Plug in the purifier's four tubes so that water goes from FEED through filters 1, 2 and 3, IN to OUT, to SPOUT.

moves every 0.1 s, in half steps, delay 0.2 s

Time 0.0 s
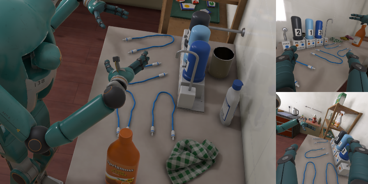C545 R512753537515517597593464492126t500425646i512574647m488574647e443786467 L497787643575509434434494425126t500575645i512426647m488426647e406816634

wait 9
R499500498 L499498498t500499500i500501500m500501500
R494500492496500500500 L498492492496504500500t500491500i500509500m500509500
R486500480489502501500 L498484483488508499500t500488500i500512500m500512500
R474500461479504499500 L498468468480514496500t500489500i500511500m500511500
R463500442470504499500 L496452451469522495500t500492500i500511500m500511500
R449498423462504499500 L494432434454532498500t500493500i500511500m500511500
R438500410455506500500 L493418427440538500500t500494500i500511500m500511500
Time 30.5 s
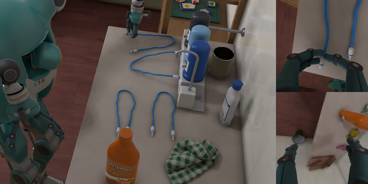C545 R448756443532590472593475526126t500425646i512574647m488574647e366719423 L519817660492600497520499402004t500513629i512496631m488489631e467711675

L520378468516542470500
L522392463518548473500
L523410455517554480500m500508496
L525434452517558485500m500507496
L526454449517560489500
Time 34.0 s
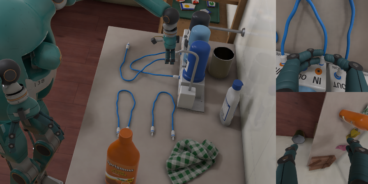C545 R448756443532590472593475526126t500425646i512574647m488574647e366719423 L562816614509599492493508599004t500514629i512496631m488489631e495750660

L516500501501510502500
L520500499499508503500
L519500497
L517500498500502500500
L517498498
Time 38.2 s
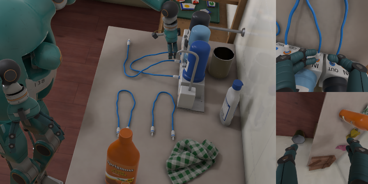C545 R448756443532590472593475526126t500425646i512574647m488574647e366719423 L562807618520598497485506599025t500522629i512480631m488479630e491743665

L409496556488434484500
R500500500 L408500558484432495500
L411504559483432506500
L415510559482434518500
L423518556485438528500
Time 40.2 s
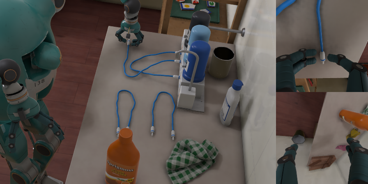C545 R448756443532590472593475526126t500425646i512574647m488574647e366719423 L516824649501599512401499516025t500522629i512479631m488479630e471717676

L500502500
Li500499500
hold
Lt500495500i500504500m500504500
L500502500i500505500m500505500
Li500505500m500505500
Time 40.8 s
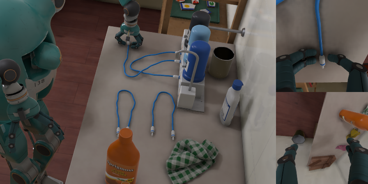C545 R448756443532590472593475526126t500425646i512574647m488574647e366719423 L516827649501599512401499516026t500522629i512479631m488479630e471720676

Lt500497500i500505500m500505500
L501500502i500505500m500505500
Lt500497500i500505500m500505500
Lt500497500i500505500m500505500
Lt500496500i500505500m500505500
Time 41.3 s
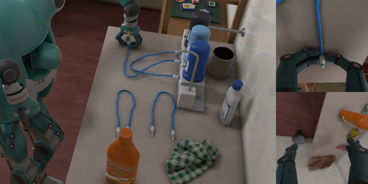C545 R448756443532590472593475526126t500425646i512574647m488574647e366719423 L516827649501599512401499516012t500516629i512487630m488487630e471720676

Lt500501500i500505500m500499500
Li500505500m500499500
Li500506499
Li500506499
Li500506500
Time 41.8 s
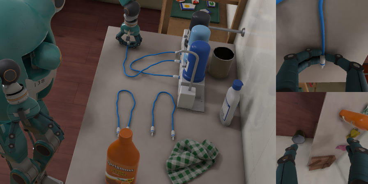C545 R448756443532590472593475526126t500425646i512574647m488574647e366719423 L516827649501599512401499516009t500516630i512492631m488488631e471720676

Li500506500
Lt500495498i500502498m500503498
Lt500489494i500506495m500508496
Lt500483490i500511492m500513493
Lt500485491
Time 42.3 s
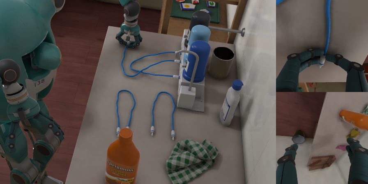C545 R448756443532590472593475526126t500425646i512574647m488574647e366719423 L516827649501599512401499516007t500516630i512496631m488488631e471720676

L500498500t500488494i500509495m500510495
L500490500
L502474499i500510494
L506450499501504497500t500488493m500511494
L513428503502512495500
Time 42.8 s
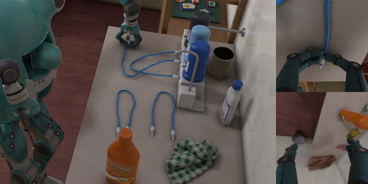C545 R448756443532590472593475526126t500425646i512574647m488574647e366719423 L516826649501599512401499516004t500513629i512495631m488489631e471719676

L525406506504526489500e467428483
L538392508505538484500
L547390510506548481500
L554402511510554484500
L562430512512558488500
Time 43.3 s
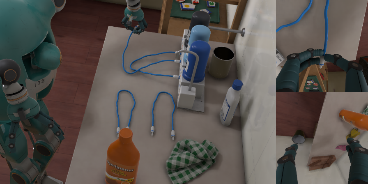C545 R448756443532590472593475526126t500425646i512574647m488574647e366719423 L521806650511598514406506533004t500513629i512496631m488489631e464703672

L567462514514560493500
L570496515515562499500
L570522515513562505500
L570546515510562511500
L570564515506560517500
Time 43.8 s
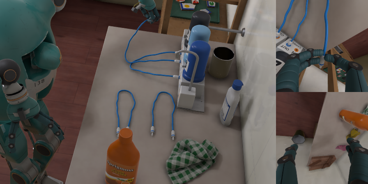C545 R448756443532590472593475526126t500425646i512574647m488574647e366719423 L540791654527595513442506581004t500513629i512496631m488489631e462700672

L567582514502556521500t500488493i500511494m500512494
L566590512498552523500t500486492i500512493m500513493
L563576507498540519500t500485490i500513492m500514492
L556552501497526513500t500484489i500514491m500515491
L544528499500514504500
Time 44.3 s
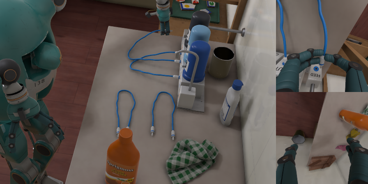C545 R448756443532590472593475526126t500425646i512574647m488574647e366719423 L558810657514599502489499599003t500513630i512496631m488489631e479729674

L530512498t500485491i500512492m500514492
L516502501t500488493i500510494m500511494
L505500502
hold
hold
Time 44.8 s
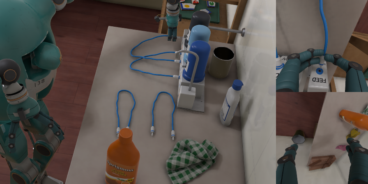C545 R448756443532590472593475526126t500425646i512574647m488574647e366719423 L567816657510599501497500600003t500513630i512497631m488489632e488744668

L509500500500504500500
L516500501499506503500
L517500498499506503500
L517498498
L517498498
L517500498
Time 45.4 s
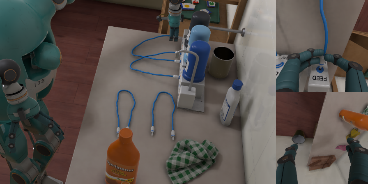C545 R448756443532590472593475526126t500425646i512574647m488574647e366719423 L570816657509600500501500600003t500513630i512497631m488489632e491745665

L519500497
L521498498t500486492i500511493m500513493
L521500497t500485490i500512492m500514492
L521500497t500483489i500513491m500515491
L519500497
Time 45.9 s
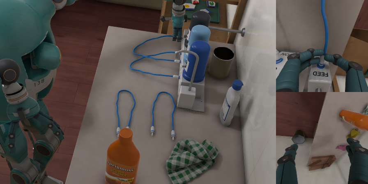C545 R448756443532590472593475526126t500425646i512574647m488574647e366719423 L573816656509600500501500600003t500513630i512497631m488489632e495748661

hold
hold
hold
L508500498
L503500501
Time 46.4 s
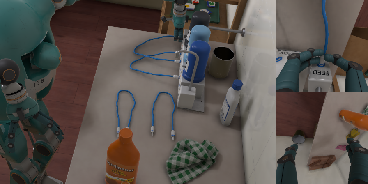C545 R448756443532590472593475526126t500425646i512574647m488574647e366719423 L574816656509600500501500600003t500513630i512497631m488489632e496749659

L498500501
L498500501
L498500501
Lt500485490i500512492
Lt500488493i500510494m500512494
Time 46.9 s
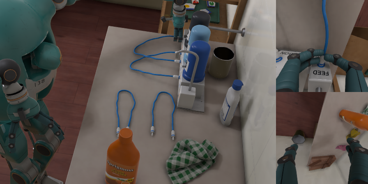C545 R448756443532590472593475526126t500425646i512574647m488574647e366719423 L574816656510600500501500600003t500513630i512497631m488489632e495748661

hold
Lm500512493
hold
L500500500t500489493i500508494m500510494
L503500501t500496497i500499497m500503496
L504500500t500504500i500489499m500496498
L502500499t500507501i500489499m500493499
Lt500508501i500487499m500493499
Lt500505500i500492500m500495500
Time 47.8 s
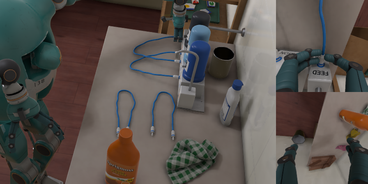C545 R448756443532590472593475526126t500425646i512574647m488574647e366719423 L574816656509600500501500600009t500515629i512490630m488486631e495748660

L500500500t500501499i500496500m500498500
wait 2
Lm500501500
hold
L497494499t500502500i500498500m500498500
L494484501
L488470493501504497500
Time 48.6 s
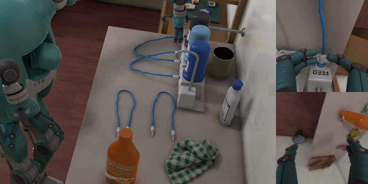C545 R448756443532590472593475526126t500425646i512574647m488574647e366719423 L574816656510600500501500600022t500520629i512481630m488481630e495748661

L477456476503510492500
L468458453504520485500e457444543
L462474427506528477500
L457490408509534473500
L453492391512540470500
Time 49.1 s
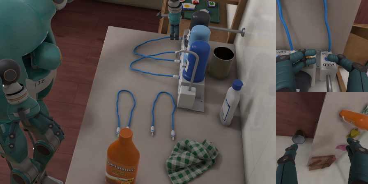C545 R448756443532590472593475526126t500425646i512574647m488574647e366719423 L569807649518598501511496599025t500522629i512479630m488479630e489740667

L453494381514544469500
L451496377514546473500
L452496379514546480500
L452496379513544485500
L454498380513544489500
